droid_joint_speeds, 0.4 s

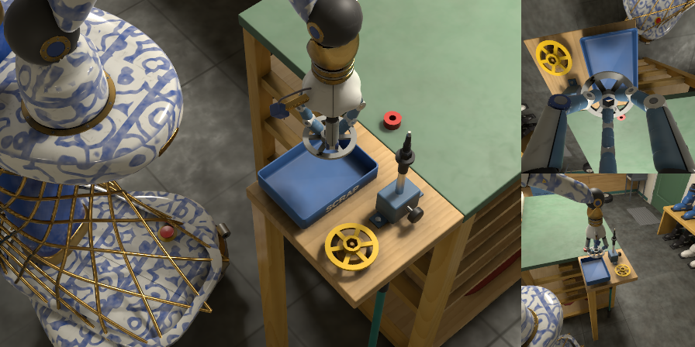R joints 119 -42 116 105 44 62 -138, 492 120 145, 0 1 -100, -48 88 1, 23, tips 0 -19 145, 17 9 145, -17 9 145. Torso joints 507. Base. Camera 814 -584 1169, -31 47 -83, 87 49 -5

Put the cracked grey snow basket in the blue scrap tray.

[0.00, -0.07, 0.16, 0.30, 0.22, -0.33, -0.12, 0.94, 0.000, 0.000, 0.000, 0.000, 0.000, 0.000, 0.000, 0.000, 0.000, 0.000, 0.000, 0.000, 0.000]
